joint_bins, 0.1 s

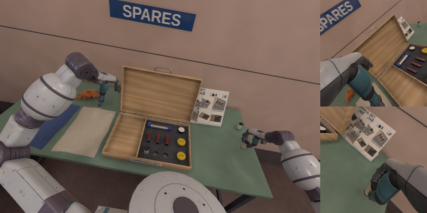R joints 108 79 -64 95 88 -61 -1, 756 -549 104, 0 0 -100, 96 27 0, 24, tips 22 33 153, 30 79 154, 6 77 155. L joints 134 69 -57 105 92 -92 18, 680 378 382, 1 0 -100, -94 33 -1, 119, tips 21 14 152, 30 -130 154, 6 -130 154. Torso joints 277. Base. Camera 62 102 928, 74 0 -67, 11 -98 13

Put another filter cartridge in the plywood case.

129 128 130 133 126 125 134 20 128 130 127 128 128 128 128 128 128 128 128 128 128 128 128 128 255 128 128 128 128 128 128 128 128 128 128 128 128 128
